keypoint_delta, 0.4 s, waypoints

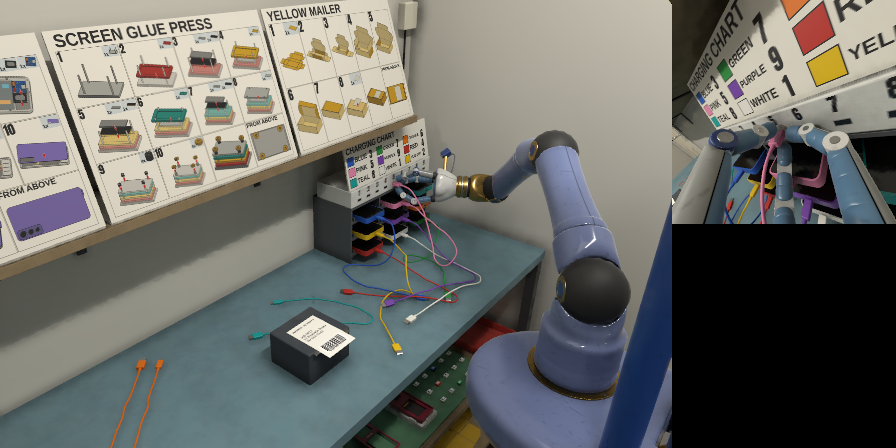R 178 581 1409, -98 2 21, 11 89 45, 15, tips 0 -18 146, 9 6 144, -15 10 146. Base. Camera 759, 0 45 89, 100 0 0

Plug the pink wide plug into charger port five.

R501500500499487494502512507t500496501i515508505m497501500 B500500500
